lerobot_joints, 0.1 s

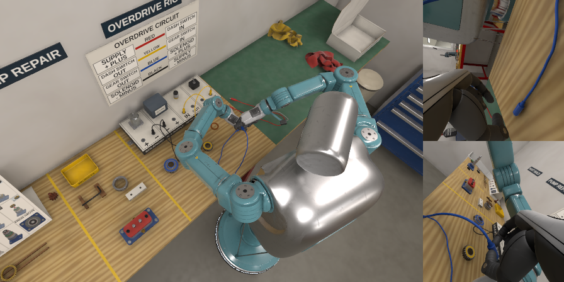R joints 92 36 -94 124 70 -37 8, 380 26 183, 16 22 -96, 8 97 24, 2, tips 18 34 106, 19 58 108, 7 45 63. L joints 70 16 -78 70 113 -70 -127, 458 -37 60, 22 -52 -82, 91 40 -1, 13, tips 17 -27 106, 17 -67 108, 7 -44 74. Torso joints 339. Base. Camera -50 478 1141, 39 -28 -88, -46 -88 8
{"right_j1.pos": 91.7, "right_j2.pos": 36.3, "right_j3.pos": -93.9, "right_j4.pos": 123.6, "right_j5.pos": 70.0, "right_j6.pos": -36.6, "right_j7.pos": 7.7, "right_grip.pos": 2, "right_thumb_x.pos": 17.5, "right_thumb_y.pos": 34.4, "right_thumb_z.pos": 106.1, "right_index_x.pos": 18.6, "right_index_y.pos": 58.2, "right_index_z.pos": 107.7, "right_middle_x.pos": 6.6, "right_middle_y.pos": 44.7, "right_middle_z.pos": 62.9, "left_j1.pos": 69.7, "left_j2.pos": 16.5, "left_j3.pos": -78.2, "left_j4.pos": 70.5, "left_j5.pos": 113.4, "left_j6.pos": -69.7, "left_j7.pos": -126.6, "left_grip.pos": 13, "left_thumb_x.pos": 17.0, "left_thumb_y.pos": -27.2, "left_thumb_z.pos": 106.1, "left_index_x.pos": 17.3, "left_index_y.pos": -66.6, "left_index_z.pos": 107.9, "left_middle_x.pos": 6.7, "left_middle_y.pos": -43.7, "left_middle_z.pos": 73.8, "t1.pos": 339.3, "forward.pos": 0.0, "left.pos": 0.0, "turn_left.pos": 0.0}

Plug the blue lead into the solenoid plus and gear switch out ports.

{"right_j1.pos": 91.4, "right_j2.pos": 36.0, "right_j3.pos": -93.6, "right_j4.pos": 124.3, "right_j5.pos": 71.1, "right_j6.pos": -34.4, "right_j7.pos": 4.9, "right_grip.pos": 0, "right_thumb_x.pos": 17.7, "right_thumb_y.pos": 38.5, "right_thumb_z.pos": 104.1, "right_index_x.pos": 19.3, "right_index_y.pos": 54.2, "right_index_z.pos": 105.6, "right_middle_x.pos": 6.6, "right_middle_y.pos": 44.5, "right_middle_z.pos": 63.1, "left_j1.pos": 68.9, "left_j2.pos": 15.6, "left_j3.pos": -78.5, "left_j4.pos": 70.1, "left_j5.pos": 112.5, "left_j6.pos": -69.0, "left_j7.pos": -127.4, "left_grip.pos": 14, "left_thumb_x.pos": 17.6, "left_thumb_y.pos": -27.0, "left_thumb_z.pos": 105.9, "left_index_x.pos": 18.1, "left_index_y.pos": -66.6, "left_index_z.pos": 107.1, "left_middle_x.pos": 6.7, "left_middle_y.pos": -43.7, "left_middle_z.pos": 73.9, "t1.pos": 339.3, "forward.pos": 0.0, "left.pos": 0.1, "turn_left.pos": 0.0}
